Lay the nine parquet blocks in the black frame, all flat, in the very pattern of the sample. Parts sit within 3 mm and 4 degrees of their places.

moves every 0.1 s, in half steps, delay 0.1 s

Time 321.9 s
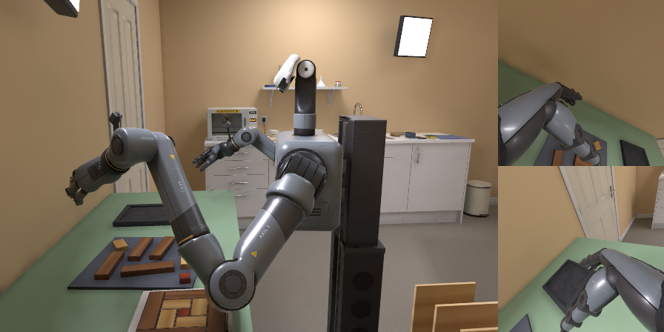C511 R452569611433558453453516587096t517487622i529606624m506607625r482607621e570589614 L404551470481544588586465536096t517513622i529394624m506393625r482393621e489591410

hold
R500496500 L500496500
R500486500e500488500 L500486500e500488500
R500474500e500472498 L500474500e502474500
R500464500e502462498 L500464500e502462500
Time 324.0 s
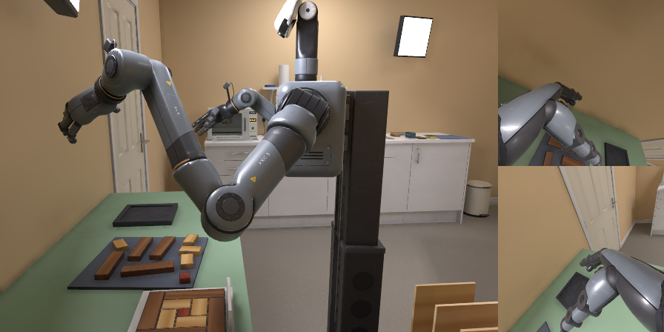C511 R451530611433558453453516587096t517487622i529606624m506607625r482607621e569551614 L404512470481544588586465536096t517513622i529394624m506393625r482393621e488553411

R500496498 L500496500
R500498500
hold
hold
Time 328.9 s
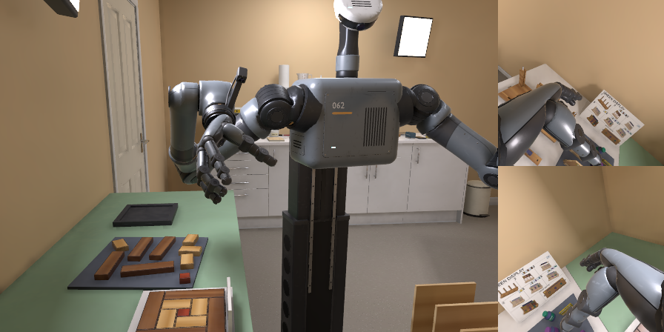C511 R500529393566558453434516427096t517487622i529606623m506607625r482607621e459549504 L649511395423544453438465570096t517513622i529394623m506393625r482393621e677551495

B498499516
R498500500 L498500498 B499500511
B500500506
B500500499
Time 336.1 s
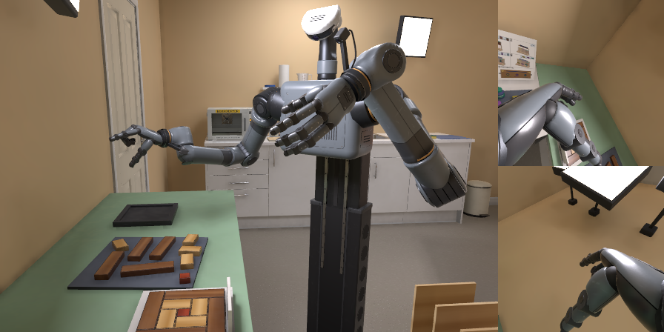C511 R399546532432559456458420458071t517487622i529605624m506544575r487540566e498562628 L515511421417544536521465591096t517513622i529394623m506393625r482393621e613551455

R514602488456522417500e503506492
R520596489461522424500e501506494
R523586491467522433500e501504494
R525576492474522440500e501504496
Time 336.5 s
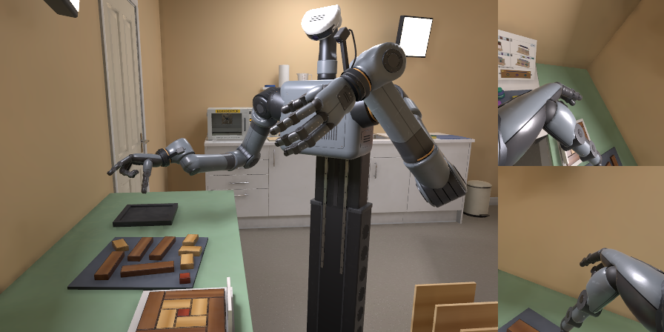C511 R403570530467572439411455494071t517487622i529605624m506544575r487540566e499564626 L515511421417544536521465591096t517513622i529394623m506393625r482393621e613551455

R525566494481520449500e499502496
R523554495486516460500e501502496
R519542495488514468500e501502496
R515530496493510477500e498500498
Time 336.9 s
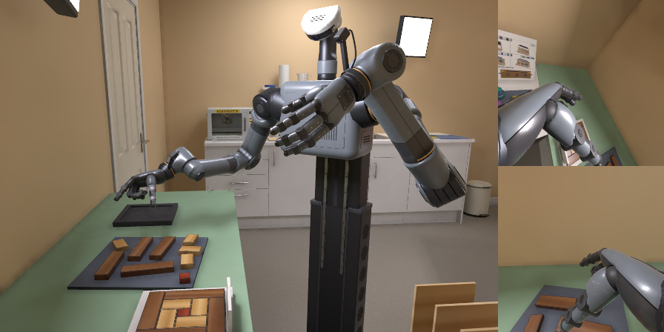C511 R409585528486571431401493513071t517487622i529605624m506544575r487540566e500564625 L515511421417544536521465591096t517513622i529394623m506393625r482393621e613551455

R508516499498506488500e498500500
R504506501499502494500
hold
hold
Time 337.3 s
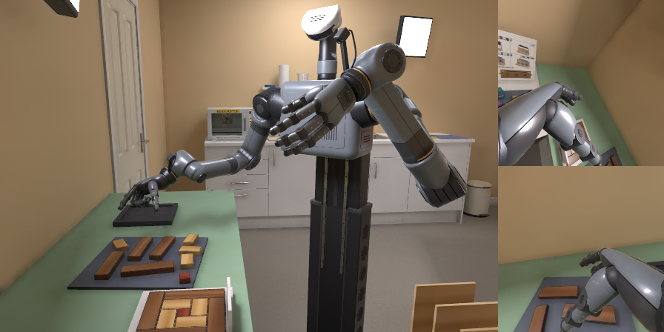C511 R411589528490569429402505519071t517487622i529605624m506544575r487540566e500565625 L515511421417544536521465591096t517513622i529394623m506393625r482393621e613551455

hold
hold
R500508500502500500500t500504501i499491501
R500518500506500501500t500510502i499485502
R500526498508500499500t500511501i499485501
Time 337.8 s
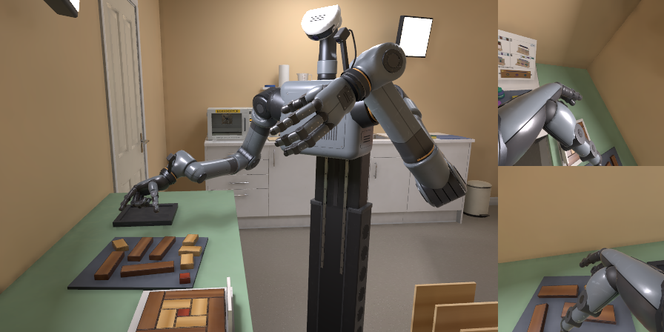C511 R411590528490570430402505519066t517489623i528599624m506544575r487540566e500565625 L515511421417544536521465591096t517513622i529394623m506393625r482393621e613551455

R500532498510498497500t500512500i499487500
R500538498512498498500t500512500i499489500
R500542498516498498500t500513500i499490500
R501544496519498497500t500512500i500495500
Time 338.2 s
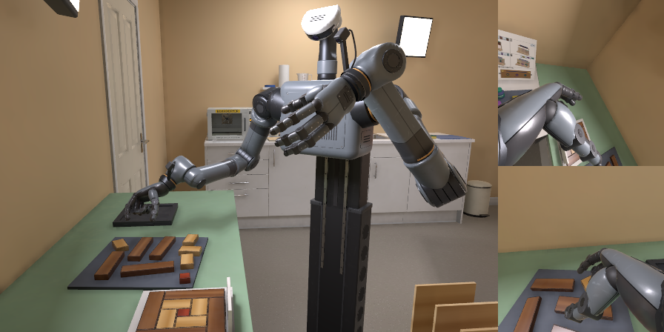C511 R411598528492576436402504518042t517505623i527582625m506544575r487540566e499565623 L515511421417544536521465591096t517513622i529394623m506393625r482393621e613551455

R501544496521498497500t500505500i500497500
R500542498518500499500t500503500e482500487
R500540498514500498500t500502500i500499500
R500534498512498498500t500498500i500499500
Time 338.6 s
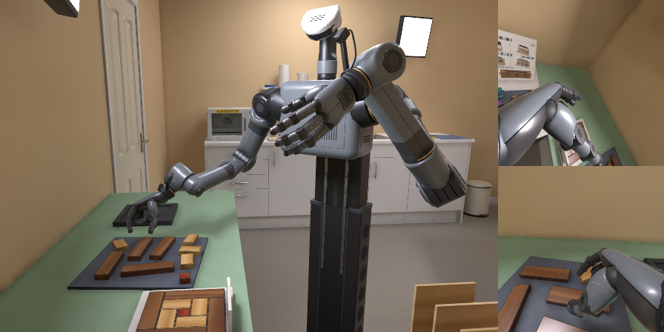C511 R411608528493585447402504518032t517513624i526578625m506544575r487540566e495566620 L515511421417544536521465591096t517513622i529394623m506393625r482393621e613551455

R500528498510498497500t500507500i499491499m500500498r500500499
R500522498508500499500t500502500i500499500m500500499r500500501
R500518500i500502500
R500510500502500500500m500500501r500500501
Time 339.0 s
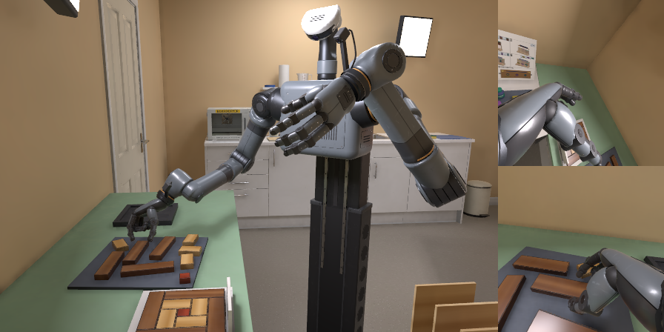C511 R411614528495588453402504518026t517516624i526574625m506544574r487540567e493567617 L515511421417544536521465591096t517513622i529394623m506393625r482393621e613551455

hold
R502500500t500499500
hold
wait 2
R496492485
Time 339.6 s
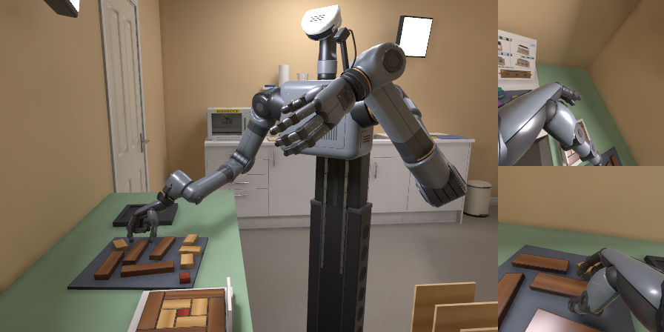C511 R411615528495588454402503518029t517515624i526578625m506544575r487540567e493567617 L515511421417544536521465591096t517513622i529394623m506393625r482393621e613551455

R492486473
R493494467
R494510471
R496510485
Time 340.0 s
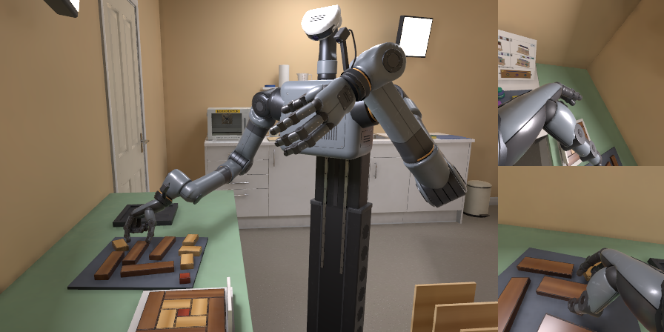C511 R410613523495588454402503518029t517515624i526578625m506544575r487540567e491568613 L515511421417544536521465591096t517513622i529394623m506393625r482393621e613551455

R499502496
hold
hold
R500500500
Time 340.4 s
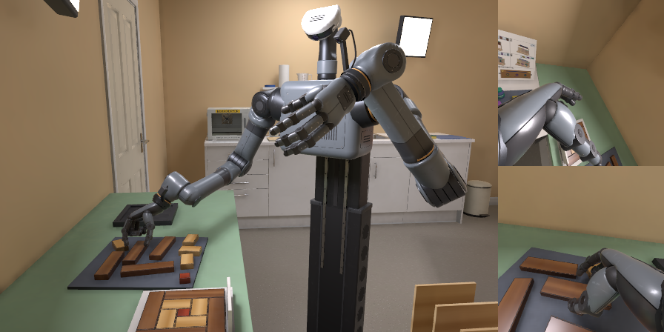C511 R409615521495588454402503518029t517515624i526578625m506544575r487540567e491569611 L515511421417544536521465591096t517513622i529394623m506393625r482393621e613551455

hold
R498506500
R498516500500498500500
R498524500
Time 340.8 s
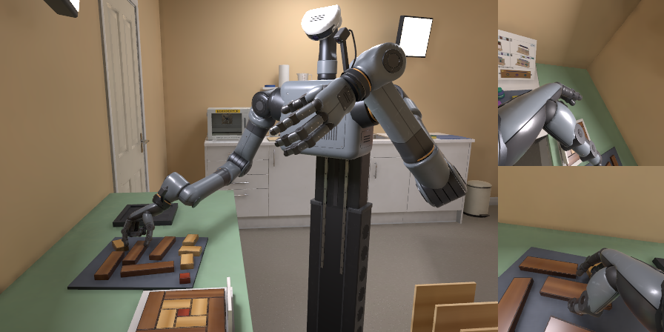C511 R409616521495588454402503518029t517515624i526578625m506544575r487540567e491569611 L515511421417544536521465591096t517513622i529394623m506393625r482393621e613551455

R500526500
R500520500
R500512500
hold
